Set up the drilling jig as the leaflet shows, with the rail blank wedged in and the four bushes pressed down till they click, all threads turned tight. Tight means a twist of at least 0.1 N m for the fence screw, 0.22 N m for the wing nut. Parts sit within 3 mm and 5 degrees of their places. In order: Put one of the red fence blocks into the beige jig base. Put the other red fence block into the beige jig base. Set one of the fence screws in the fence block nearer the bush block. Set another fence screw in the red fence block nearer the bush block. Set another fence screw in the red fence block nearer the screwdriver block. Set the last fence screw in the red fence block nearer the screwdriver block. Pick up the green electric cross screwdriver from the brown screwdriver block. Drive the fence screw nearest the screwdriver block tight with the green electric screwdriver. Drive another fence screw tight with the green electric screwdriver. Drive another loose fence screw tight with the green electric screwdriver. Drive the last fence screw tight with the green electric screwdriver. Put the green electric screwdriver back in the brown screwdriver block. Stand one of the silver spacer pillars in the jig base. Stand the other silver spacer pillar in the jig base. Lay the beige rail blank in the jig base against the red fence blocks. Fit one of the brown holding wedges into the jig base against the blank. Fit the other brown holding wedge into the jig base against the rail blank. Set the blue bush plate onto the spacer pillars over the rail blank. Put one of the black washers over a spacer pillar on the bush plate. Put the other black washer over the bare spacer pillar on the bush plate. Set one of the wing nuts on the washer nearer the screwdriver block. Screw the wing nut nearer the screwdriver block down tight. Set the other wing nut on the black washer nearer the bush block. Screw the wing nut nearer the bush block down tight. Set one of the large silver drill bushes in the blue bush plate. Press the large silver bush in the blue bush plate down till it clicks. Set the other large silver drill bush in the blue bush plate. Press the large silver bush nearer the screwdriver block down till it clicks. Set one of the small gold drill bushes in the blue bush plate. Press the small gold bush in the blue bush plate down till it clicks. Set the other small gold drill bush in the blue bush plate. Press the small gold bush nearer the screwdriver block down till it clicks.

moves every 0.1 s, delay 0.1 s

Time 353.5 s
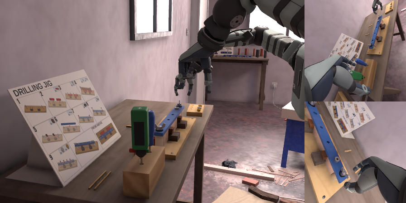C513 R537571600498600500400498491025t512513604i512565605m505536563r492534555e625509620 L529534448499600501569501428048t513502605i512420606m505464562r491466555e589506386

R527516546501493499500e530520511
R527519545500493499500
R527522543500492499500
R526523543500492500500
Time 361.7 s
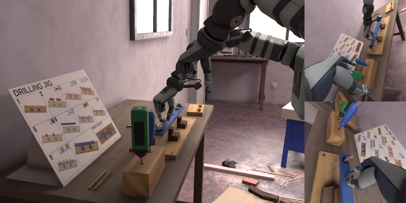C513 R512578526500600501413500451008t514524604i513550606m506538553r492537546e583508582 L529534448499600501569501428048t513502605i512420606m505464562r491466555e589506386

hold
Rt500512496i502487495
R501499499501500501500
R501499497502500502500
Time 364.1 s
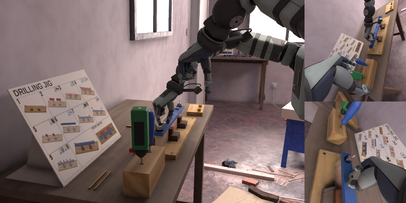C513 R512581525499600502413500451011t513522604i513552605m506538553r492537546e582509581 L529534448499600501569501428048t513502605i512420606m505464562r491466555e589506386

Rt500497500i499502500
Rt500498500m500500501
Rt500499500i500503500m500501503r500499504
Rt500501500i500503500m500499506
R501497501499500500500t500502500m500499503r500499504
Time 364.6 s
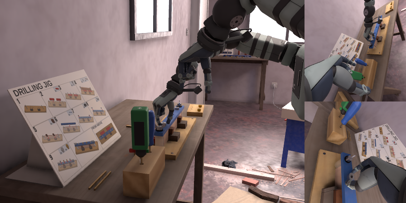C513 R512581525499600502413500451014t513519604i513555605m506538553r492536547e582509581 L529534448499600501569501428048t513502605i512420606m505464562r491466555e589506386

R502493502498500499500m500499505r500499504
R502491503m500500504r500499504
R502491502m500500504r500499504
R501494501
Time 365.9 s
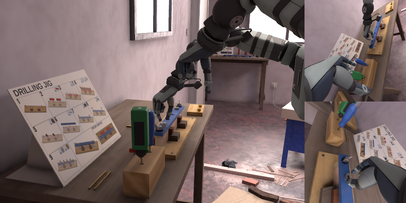C513 R512577526499600500413500451008t513524604i513553605m506537562r492534555e583508583 L529534448499600501569501428048t513502605i512420606m505464562r491466555e589506386

Rt500503500i501495500
Rt500503500i501495500
R501500500t500503501i501495500
R501502500t499503500i500495499
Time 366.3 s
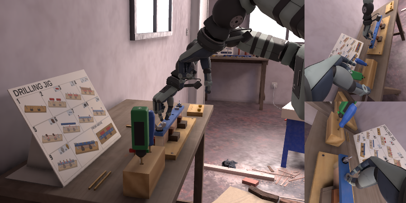C513 R512577526500600500413500451001t513528604i514546606m506537562r492534555e583508583 L529534448499600501569501428048t513502605i512420606m505464562r491466555e589506386

R501504501t500504500
R502505501t500505500
R502505501t500505500i500499500
R501505501t500505500
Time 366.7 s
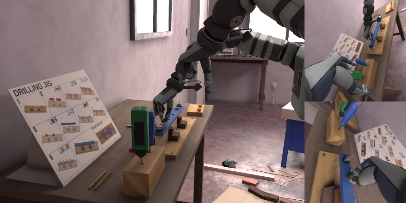C513 R512579526499600500413499451000t513532605i514542605m506537562r492534555e583509583 L529534448499600501569501428048t513502605i512420606m505464562r491466555e589506386

R501507501t501512495i502491496
R501509501t504527486i505477486m500500498r500500498
R502511501t506539474i508467474m500500497
R502513501t507539474i508468474r500500497
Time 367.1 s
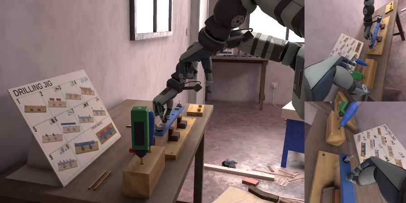C513 R512580526499600499413499451000t512533605i515538603m506537561r492534554e582509583 L529534448499600501569501428048t513502605i512420606m505464562r491466555e588506386

R501515501t508538475i507471476m500500497
R499516502r500500498
R496500499t510531479i502492494m500500497r500500498
Ri500497499r500500498
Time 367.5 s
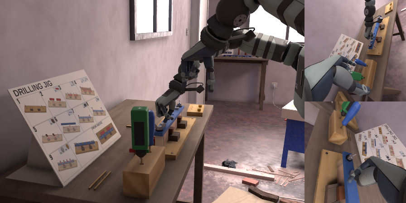C513 R515581527499600500413500451000t508543600i520516587m506537558r492534552e582510583 L531534449499600501569501428048t513502605i512420606m505464562r491466555e588506387

R492498497t509526482i499500501m500500498r500500498
Rt509528480i500497496m500500498r500500498
Ri501496496m500500498r500501498
Rt509527480i501497497m500500498r500501498
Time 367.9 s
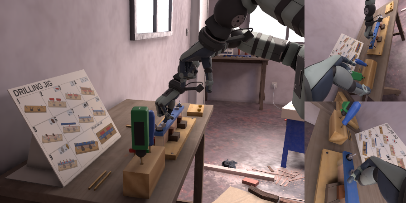C513 R514581527501600501413501451000t509543601i519517589m506537555r492534549e583509583 L530534449499600501569501428048t513502605i512420606m505464562r491466555e588506387

R498501499500500500500t508523485i500502502m500500498r500501498
Rt506516491i499507506m500500498r500501498
Rt505507496i498513509m500500498r500501498
R497500497t503499500i497517511m500500498r500501498
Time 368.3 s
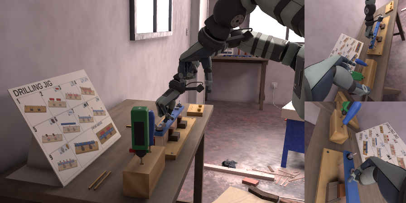C513 R515581527501600501413502451000t509544600i519520592m506538554r492536547e583509583 L529534448499600501569501428048t513502605i512420606m505464562r491466555e588505386

Rt503492503i497521512m500500498
Rm500500499r500500501
Ri499513506m500500502r500499503
Rt504496502i500510504m500499504r500499504
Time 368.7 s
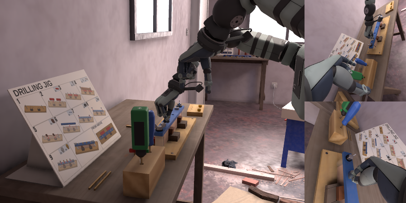C513 R514581526501600501413501451000t508539601i516532601m506538552r492536546e583509583 L529534448499600501569501428048t513502605i512420606m505464562r491466555e588506386

R501500501
Rt503496501m500500503r500499502
Rm500500502
Rr500500501
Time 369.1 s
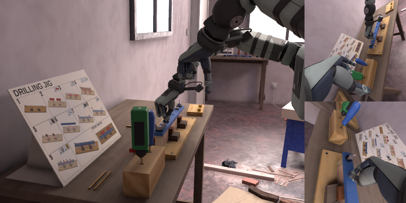C513 R514581526501600501413501451000t508540601i516534602m506537556r492535549e583509583 L529534448499600501569501428048t513502605i512420606m505464562r491466555e588506386

R502499501i501508503r500500501
hold
hold
Rt502495502
hold
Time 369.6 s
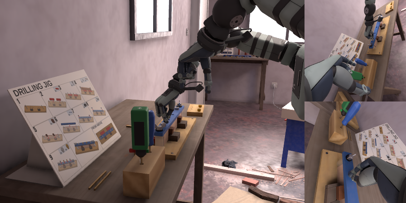C513 R514581527501600501413501451000t508539601i517537603m506537557r492535551e583508583 L529534448499600501569501428048t513502605i512420606m505464562r491466555e589506386

Rt502490502i500510503m500500501r500500501
Rt502482503i499520505m500500504r500499503
Rt502477502i501526504m500500505r500499504
Ri500528503r500499504
Rt501490500i499530502
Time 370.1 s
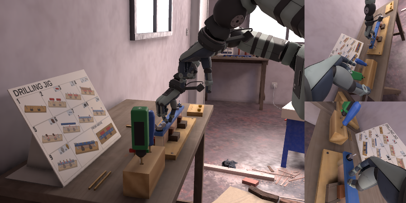C513 R515580527501600501413501451007t510521604i517543603m506537561r492534554e583508583 L529534448499600501569501428048t513502605i512420606m505464562r491466555e589506386

Rt501496500i497529502r500500501
Ri496522500
R500501500t501500501i496504500
Ri499493501
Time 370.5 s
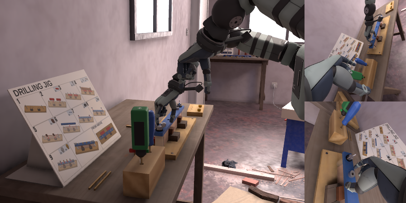C513 R514581526501600501413501451029t510514604i513574605m506537562r492533555e583509583 L528535448499600501569501428048t513502605i512420606m505464562r491466555e588506386

R502497502t501501501i500490501
R501494505499500501500t501501500i501493500
R499491510499501501500
R505492522500503501500t502501500i500498500
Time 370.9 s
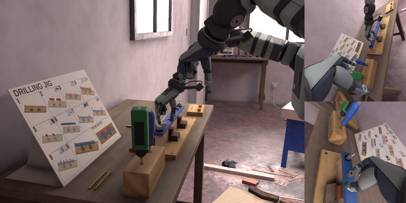C513 R514579528500600500413500451023t511515604i513564605m506537562r492533555e583508584 L529534448499600501569501428048t513502605i512420606m505464562r491466555e589506386

R513495534500504501500t501500500
R519496543500505500500
R522496548500506500500
R522497549500506500500e528503535
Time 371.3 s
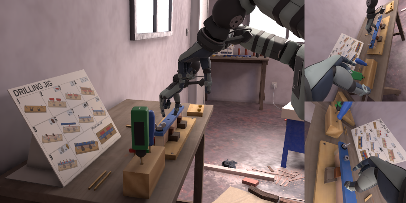C513 R519577543499600500410500457022t512515604i513563606m506537562r492533555e590506594 L529534448499600501569501428048t513502605i512420606m505464562r491466555e589506386

R522498549500505500500
R521498549500506500500
R521498549500506500500
R521499549500506500500
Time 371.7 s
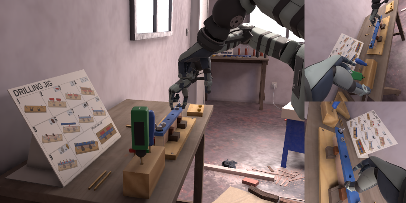C513 R527576561499600500407499464022t512515604i513563606m506537562r492533555e604506609 L529534448499600501569501428048t513502605i512420606m505464562r491466555e589506386

R522500549500506500500
R521501550500506500500
R521502549500505500500e534513518
R521503549500505500500
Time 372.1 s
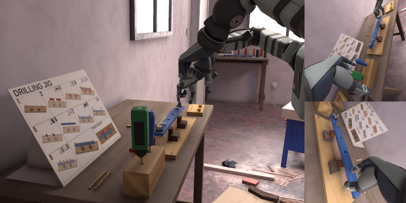C513 R538577585499600500403499474022t512515604i513563606m506537562r492533555e621509619 L529534448499600501569501428048t513502605i512420606m505464562r491466555e589506386

R521504549500506499500
R521505548500506500500
R521507548500506500500
R520510548500506500500
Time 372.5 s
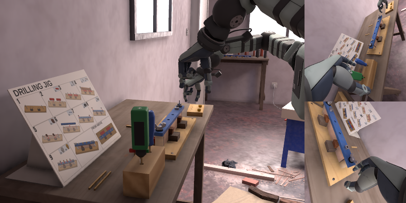C513 R547579606499600499402499482022t512515604i513563606m506537562r492533555e635515624 L529534448499600501569501428048t513502605i512420606m505464562r491466555e589506386

R519514545501506500500
R517519538501505500500
R513522530500505500500
R508521518
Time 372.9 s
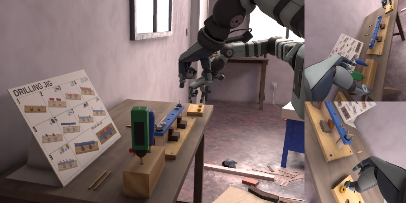C513 R554586624499600500400499490022t512515604i513563606m506537562r492533555e645520626 L529534448499600501569501428048t513502605i512420606m505464562r491466555e588506386

R504517507500502500500
R502509501 L501500499
R501502499
hold
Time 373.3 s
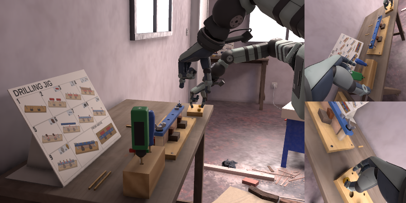C513 R556592628499600499400499493022t512515604i513563606m506537562r492533555e646523626 L529534448499600501569501428048t513502605i512420606m505464562r491466555e588506386

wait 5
R500499499
R499499498
hold
hold
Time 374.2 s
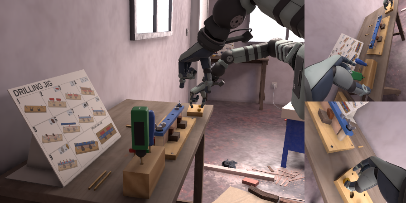C513 R556592628499600499400499493022t512515604i513563606m506537562r492533555e646522626 L529534448499600501569501428048t513502605i512420606m505464562r491466555e588506386

hold
R507502501501500500500
R511505502
R509507502501501499500
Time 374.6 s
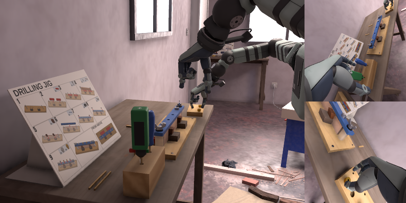C513 R557593628499600500400499493022t512515604i513563606m506537562r492533555e647523626 L529534448499600501569501428048t513502605i512420606m505464562r491466555e588506386

R504508501
R502505500500500500500
hold
R501499499
